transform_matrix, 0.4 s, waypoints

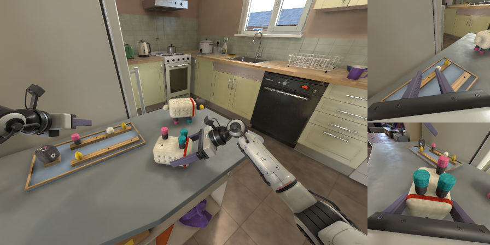R 585 -74 28, 28 77 -57, 94 -34 0, 102. L 709 293 146, 82 -14 -55, -16 -99 0, 45. Base. Camera 158 -17 453, 83 -16 -54, -19 -98 0
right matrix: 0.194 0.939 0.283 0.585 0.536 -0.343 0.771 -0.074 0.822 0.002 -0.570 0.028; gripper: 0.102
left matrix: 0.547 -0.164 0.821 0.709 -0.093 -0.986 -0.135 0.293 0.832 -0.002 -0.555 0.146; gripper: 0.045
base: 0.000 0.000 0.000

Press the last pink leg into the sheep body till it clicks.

right matrix: 0.194 0.939 0.283 0.586 0.539 -0.343 0.769 -0.074 0.820 0.004 -0.573 0.028; gripper: 0.093
left matrix: 0.541 -0.094 0.836 0.729 -0.050 -0.996 -0.079 0.359 0.840 0.001 -0.543 0.096
